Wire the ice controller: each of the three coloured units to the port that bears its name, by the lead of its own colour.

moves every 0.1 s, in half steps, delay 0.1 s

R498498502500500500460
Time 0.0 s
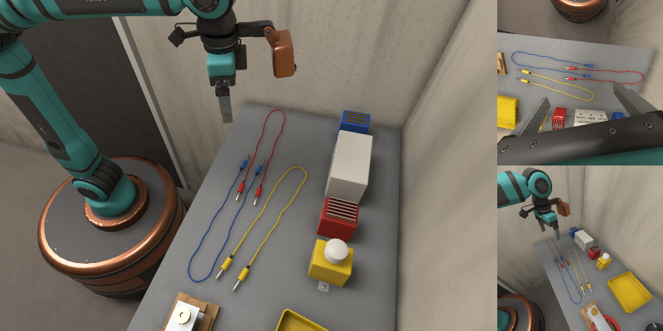C553 R482604373500600500500500600110

R500508502500508496460
R502522500500522492460
R506544498498540484460
R510566496495560478460
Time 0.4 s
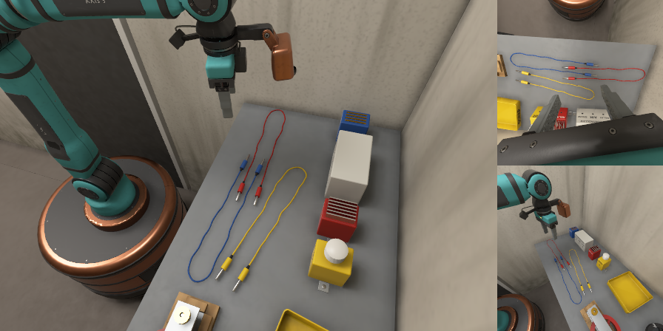C553 R483607373504600500510500600050

R512582495491574473500
R513590493489580472500
R512590490485582471500
R510592489482582473500
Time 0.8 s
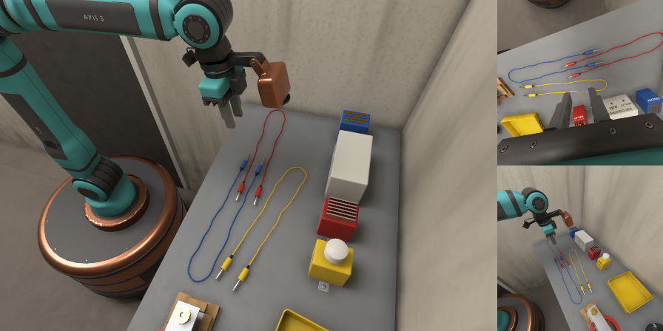C553 R485621372516598490551501586030

R507590489479582476500
R506592488477582477500
R506590489475582480500
R503590487473582483500
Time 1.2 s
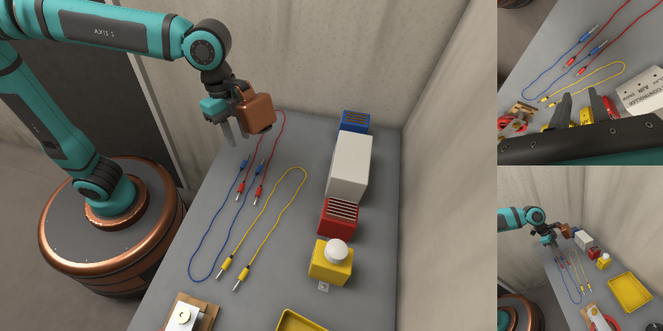C553 R486634370520594472581500559030

R500590488470582488500
R499590488469584492500
R495588490468584495500
R493590492467584499500
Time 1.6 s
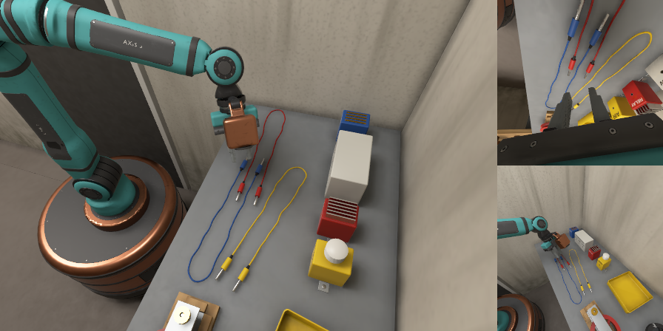C553 R486651367505586448600500510030

R492578495472574502500
R492562498478560503500
R492538499484540502500
R494518501
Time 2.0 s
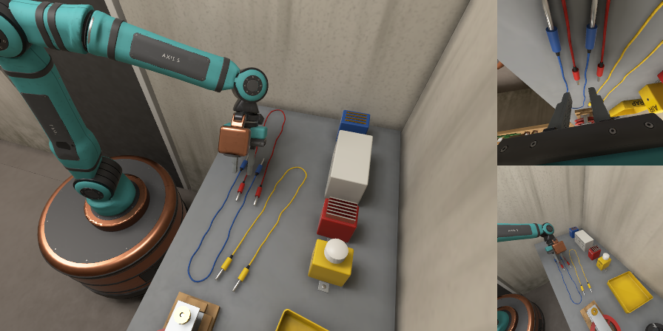C553 R485662366483578439596500473030

hold
hold
hold
hold
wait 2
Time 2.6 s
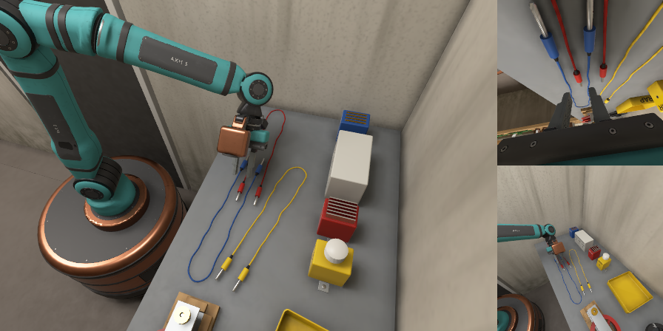C553 R485663366481576438595500470030

R497496503
hold
hold
R499498503
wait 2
R495518491500502500490
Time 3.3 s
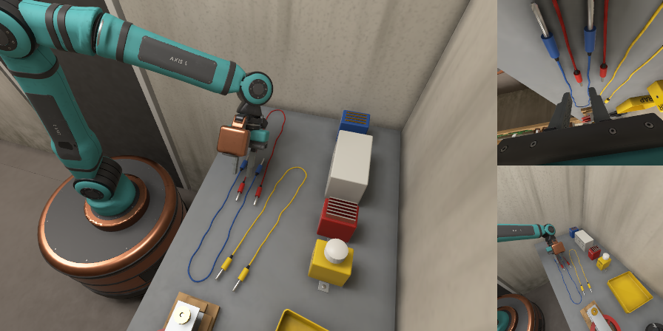C553 R485663366481576438595500470030

R493538484
R491554480
R493554485
R495540491
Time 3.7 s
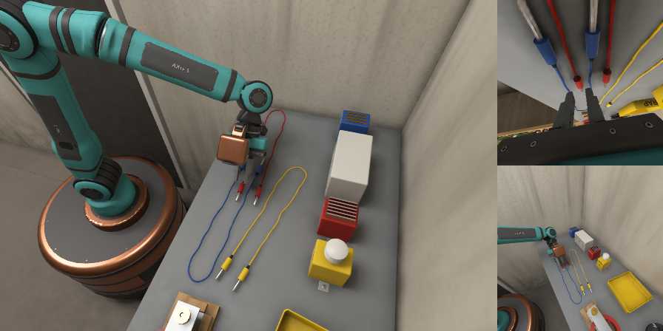C553 R484670364480577439595500469020

R497526497
R498514501
hold
R499502503
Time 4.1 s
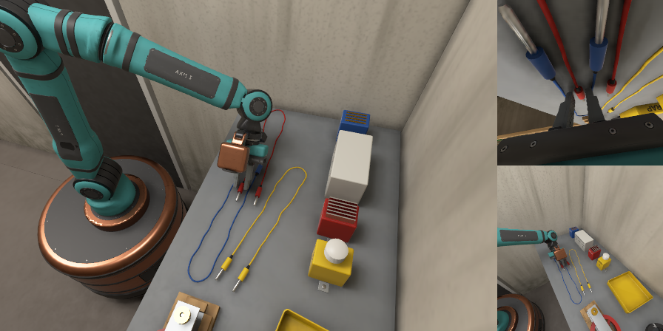C553 R484674363480577439595500469020

hold
R498498501500500500480
R498498501
hold
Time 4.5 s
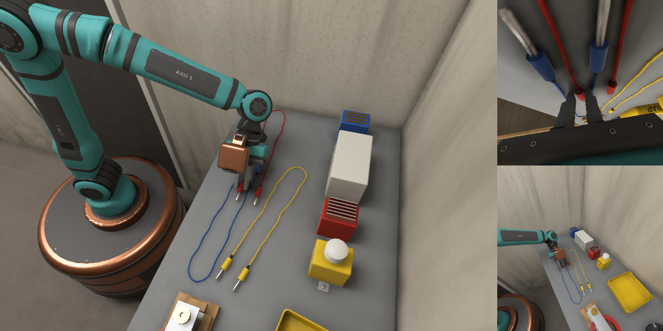C553 R484674363480577439595500469013

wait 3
R504476505500494500500
R513452508500486500500
R536436520500468500500
R560436532500452500500
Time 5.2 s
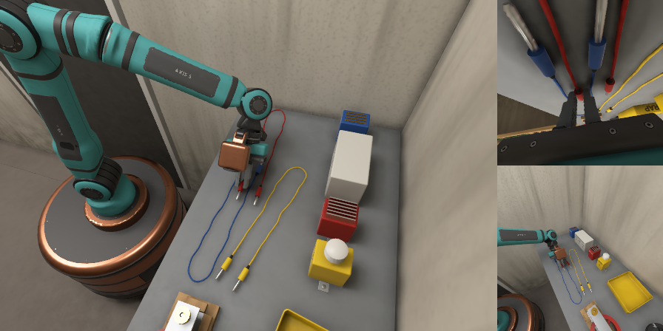C553 R485670364483577438596500473013

R582450545500434500500
R594464556500424498500
R600478561500418498500
R603486568500414498500
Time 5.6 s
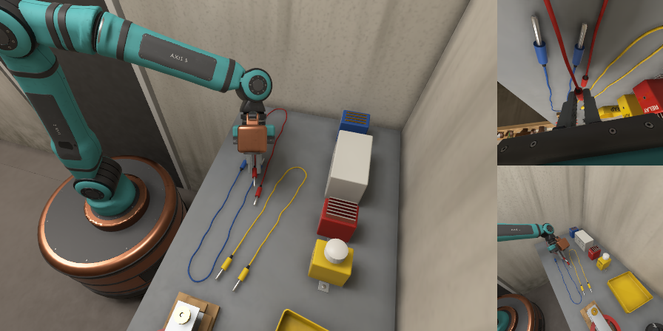C553 R496663369501577436600501503013

R604492568500414498500
R603496572501414498500
R603500573501414498500
R603502569502414496500
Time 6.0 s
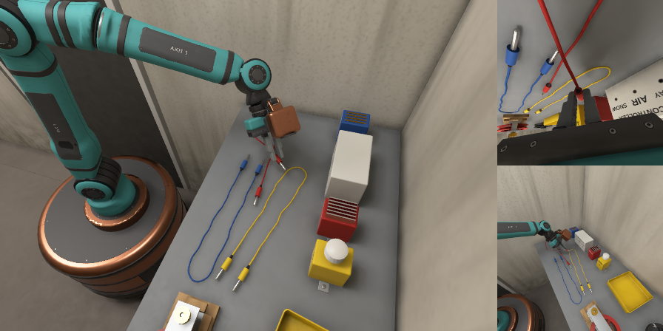C553 R513661380530577443587501548013

R604508564502414497500
R601512556503416497500
R585514540500428497500
R562512523501444497500
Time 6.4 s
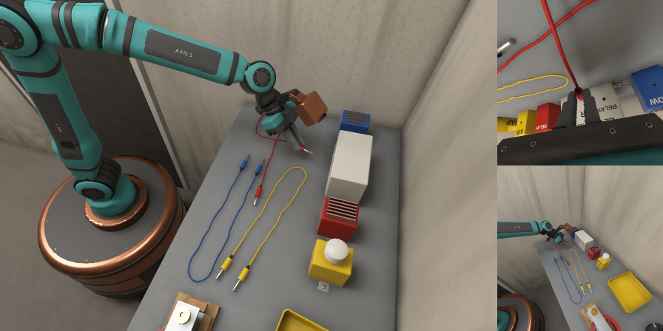C553 R530663390553577464555501583013

R535508511501466497500
R515504504501484497500
hold
hold
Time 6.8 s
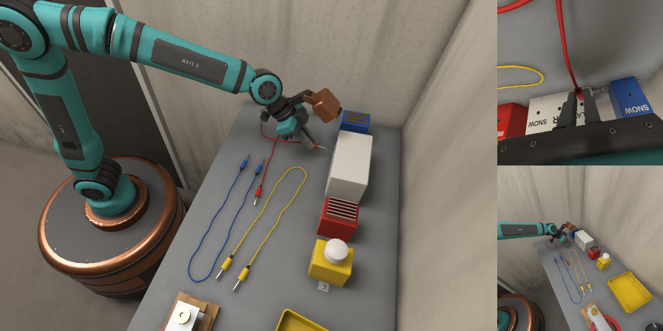C553 R538664393561577479533500594013

hold
R502500493
R508500487
R513500483
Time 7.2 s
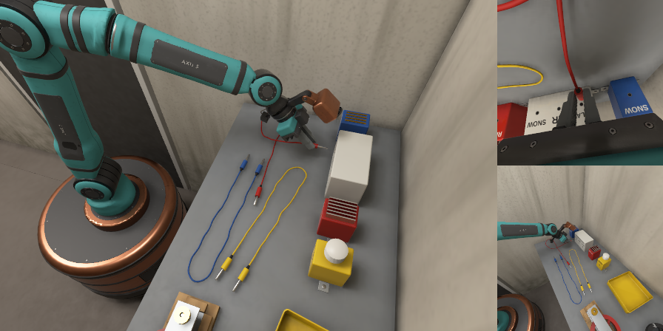C553 R539665392561576479533500595013

R516498486
R521498488
R526498491
R536498487
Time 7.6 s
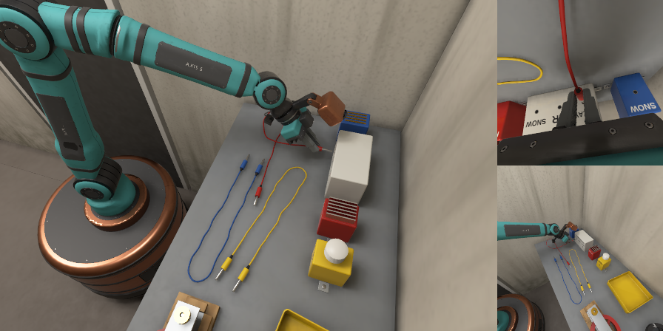C553 R541665390561577479533500594013

R544498486
R546498486500498500500
R544498486
R535498490
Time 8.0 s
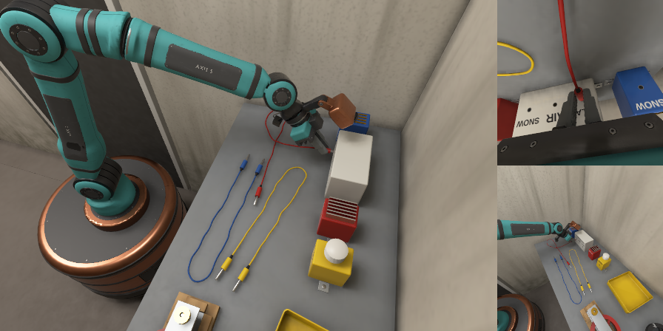C553 R547665388560578479533500595013

hold
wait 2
R504498501
R495500504
R493500505
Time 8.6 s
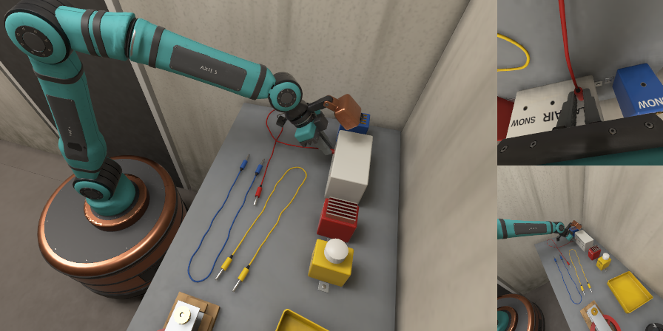C553 R550665387559578480532500595013

hold
hold
hold
R497498503500500500517
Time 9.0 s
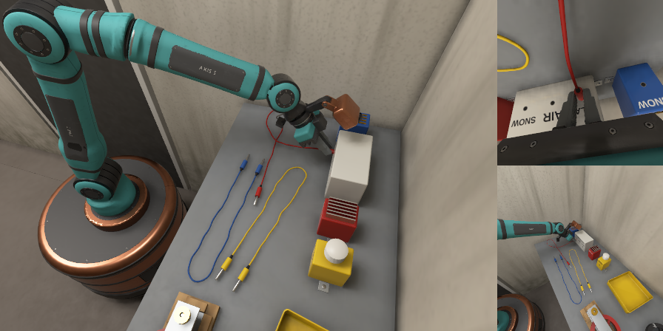C553 R549665387561577479532500595013

R498498501
hold
hold
hold
R499498503
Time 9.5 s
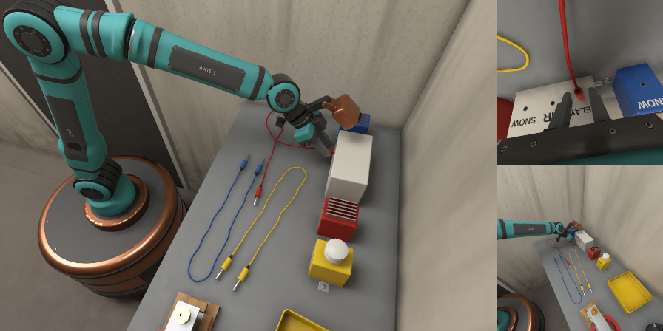C553 R549665387561577480532500595030

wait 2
R485480505500504500500
R471462508500508500500
R450446503500524500500
R433446491500542500500
R418460473498562501500
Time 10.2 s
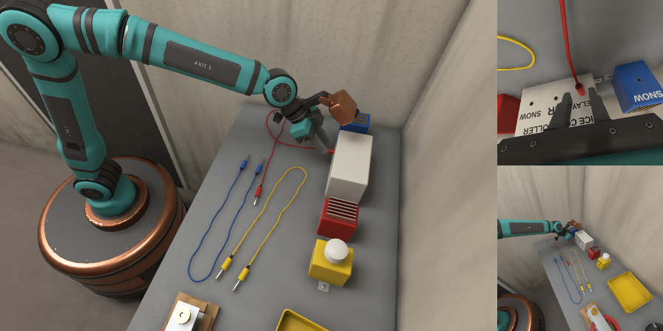C553 R546660388560577477536500593030

R409474457498576501500
R405486445498584501500
R403492440498588501500
R402498438499590501500
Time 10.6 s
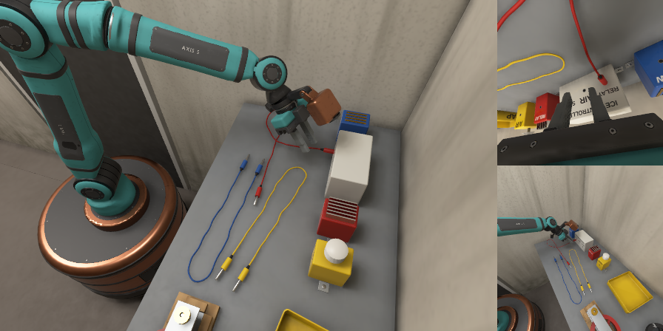C553 R532655382547577457568499573030

R400504439497590500500
R400512442497590501500
R400518445499590502500
R403528450499588502500
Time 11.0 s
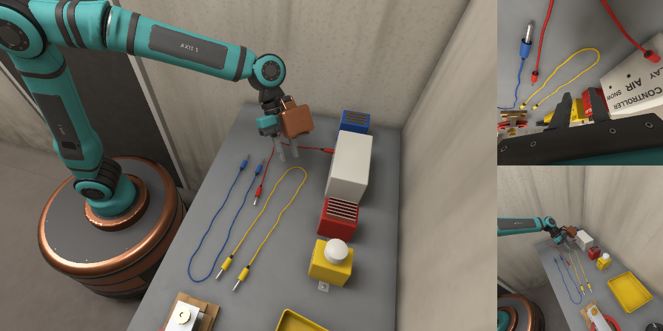C553 R514656371517577438597499526030

R407534454500586502500
R422534465498574502500
R441528477498558502500
R466518489501536504500
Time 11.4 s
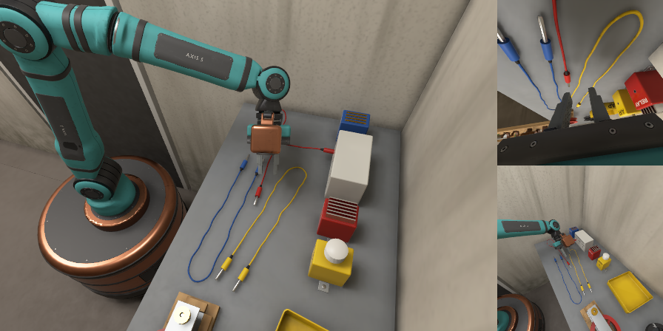C553 R502661364491577437599499485030

R483510496
R494502500501506502500
hold
hold
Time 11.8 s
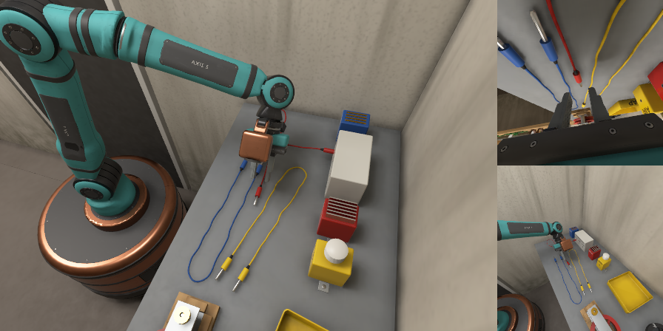C553 R498663362480577439595500469030

R493518492
R490538482
R489554480
R491554486
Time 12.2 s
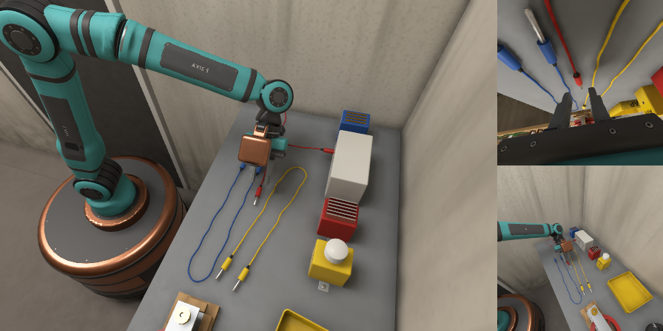C553 R497667360480577439595500470030

R496542493
R497528497
hold
R498506501
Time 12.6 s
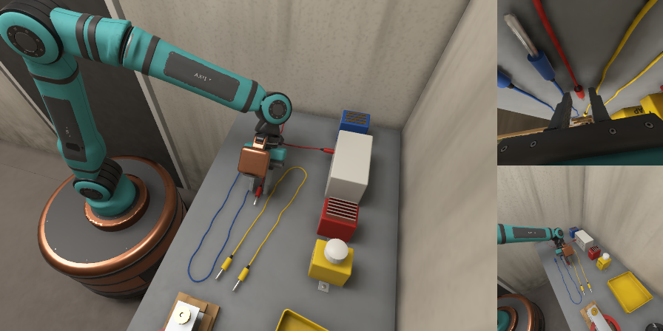C553 R496674359480577439595500470030

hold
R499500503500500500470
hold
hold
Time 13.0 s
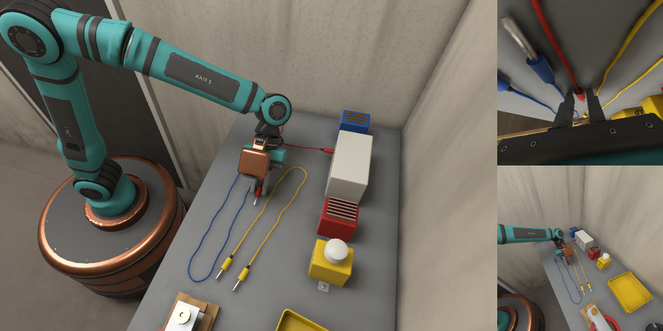C553 R496674359480577439595500470013

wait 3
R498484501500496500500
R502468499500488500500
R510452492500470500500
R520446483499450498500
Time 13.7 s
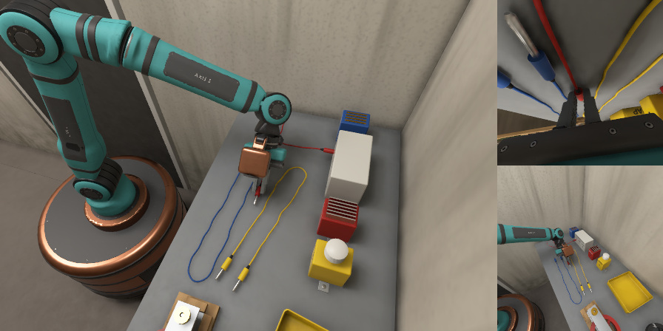C553 R496672359482577438596501473013

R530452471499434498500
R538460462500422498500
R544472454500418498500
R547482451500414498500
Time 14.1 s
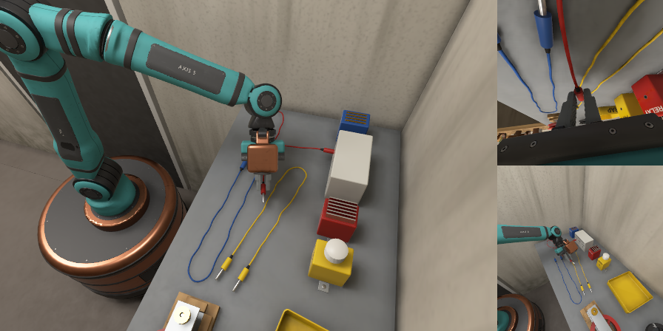C553 R502665354505577437600501509013

R547490452498414498500
R545494454499414498500
R545498458499418497500
R543498459501422498500
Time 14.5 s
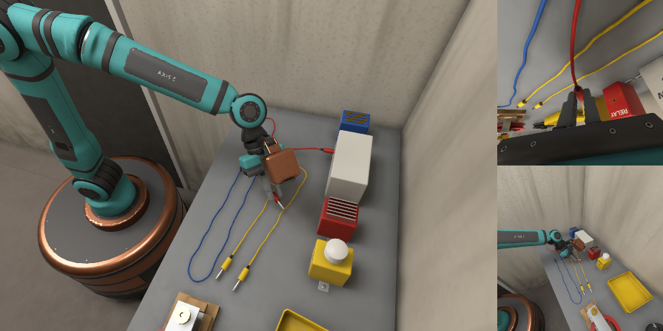C553 R509663347530577444587501549013

R541500466501428498500
R539502473500434497500
R538504479500440497500
R533504485500448497500
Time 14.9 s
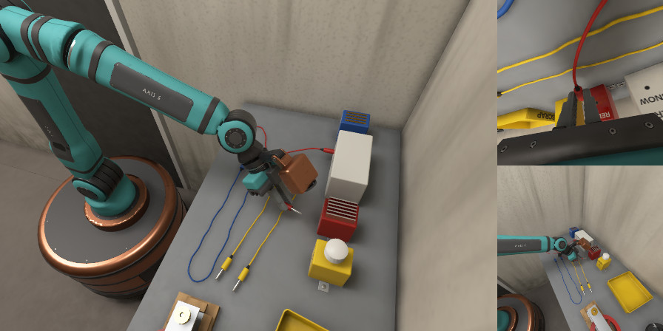C553 R516664341552578464556500583013

R529502489499454498500
R520500494499466498500
hold
hold
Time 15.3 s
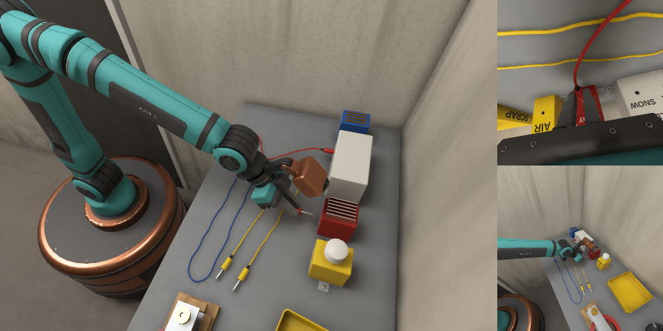C553 R521665338560577478535500594013

R501498502
hold
hold
R501498502502500506500
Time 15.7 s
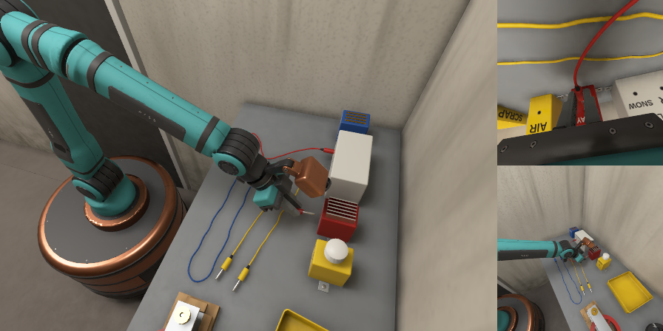C553 R521665338560577479533500594013

R503498501505500513500
R506498500506500517500
R506496500506500517500
R506496500505500513500
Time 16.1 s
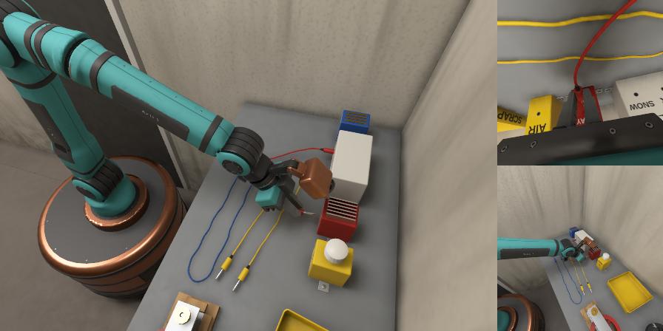C553 R522665338556581481533500594013

R508496499503500509500
R516498496
R525498493
R535498490
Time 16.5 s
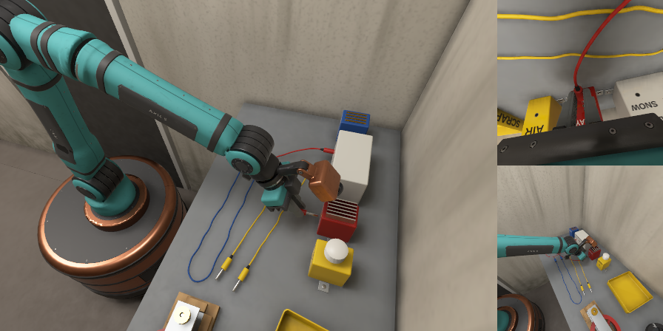C553 R524665338551584483533500594013

R544498486
R548498485
R543496484
R534496488
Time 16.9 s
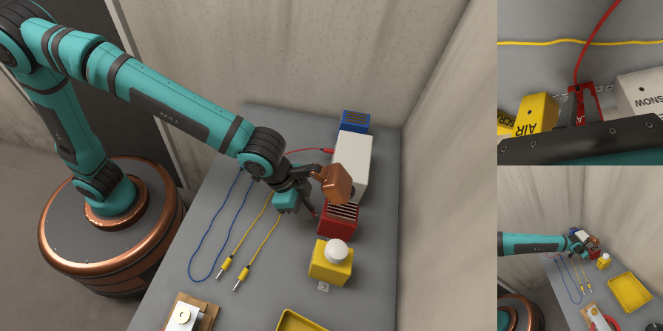C553 R530665336549585483533500594013

hold
hold
hold
R502498499
R494498502
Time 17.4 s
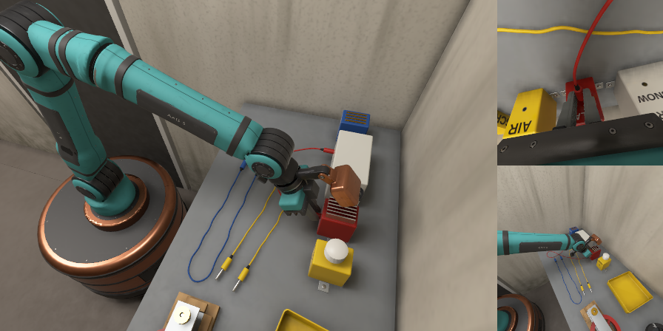C553 R532665335549586484533500595013

R492498503
hold
R495498504498500501500
hold
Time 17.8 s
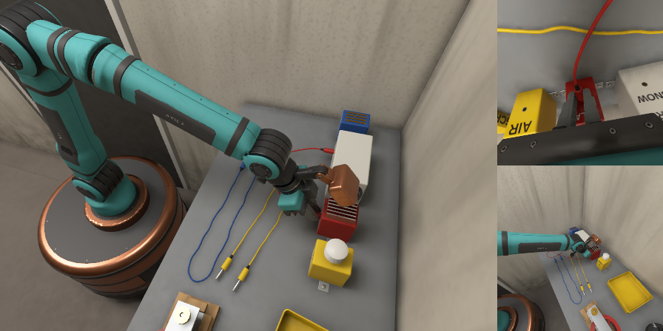C553 R532665335551585483533499595013

hold
R494498502
R496498501500500500517
hold
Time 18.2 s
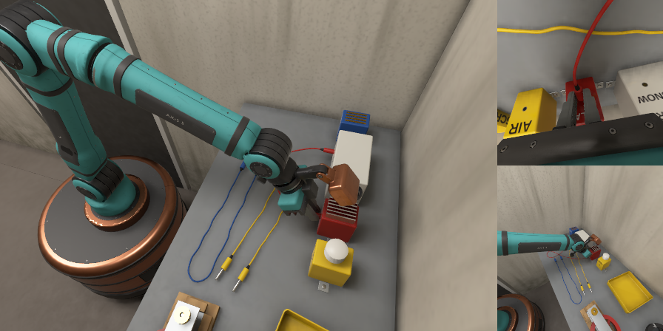C553 R532665335550585482533500594013

R500498500
R501498502
hold
hold
